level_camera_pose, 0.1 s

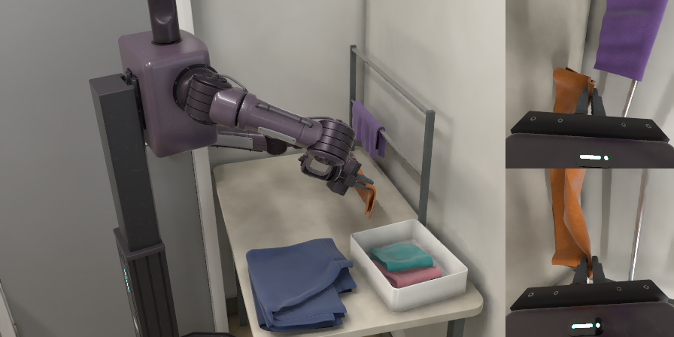R 291 922 1571, 80 53 27, 51 -84 17, 9. L 259 922 1767, 80 54 27, 51 -84 17, 6. Base. Camera 1081, -3 47 88, 100 7 0
R573730643580553527551416517009 L565730692580554527551416517006 B500500500

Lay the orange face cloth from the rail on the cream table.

R573733643579554527552416517008 L565733692579555527552416518006
